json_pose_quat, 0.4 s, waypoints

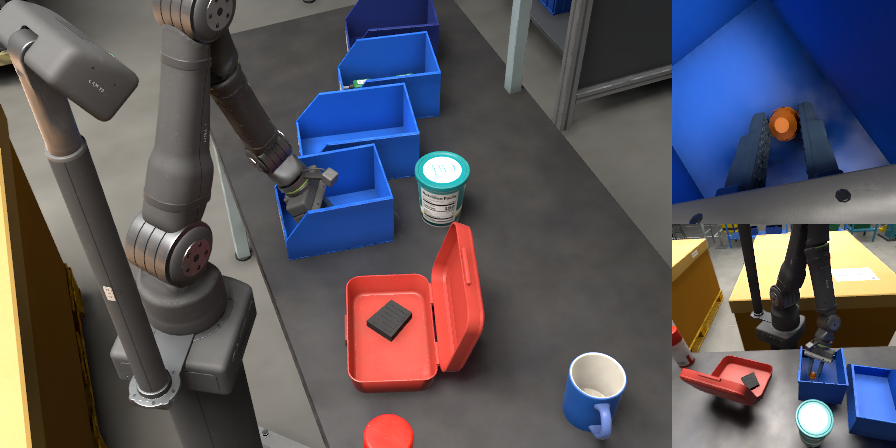R 276 -229 20, 0 -53 -85, -100 0 0, 26. Camera -906 -539 1311, 67 17 -73, 19 -98 -6
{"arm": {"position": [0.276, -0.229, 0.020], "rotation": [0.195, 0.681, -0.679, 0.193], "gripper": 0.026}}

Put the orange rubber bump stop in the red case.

{"arm": {"position": [0.276, -0.229, 0.039], "rotation": [0.198, 0.673, -0.687, 0.190], "gripper": 0.011}}
